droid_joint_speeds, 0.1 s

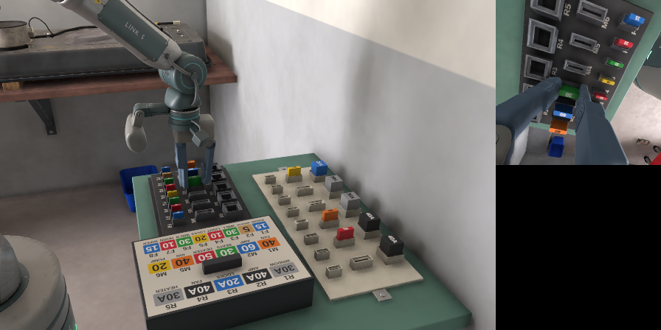R joints -30 15 118 1 48 -71, 408 218 853, -2 0 -100, -98 -18 2, 30. Torso joints 20. Base. Camera 450 -644 1336, 10 88 -46, 99 -11 0

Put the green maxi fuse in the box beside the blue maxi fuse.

[-0.01, -0.06, 0.06, -0.02, -0.09, 0.02, 0.50, 0.001, 0.000, 0.000, 0.00]
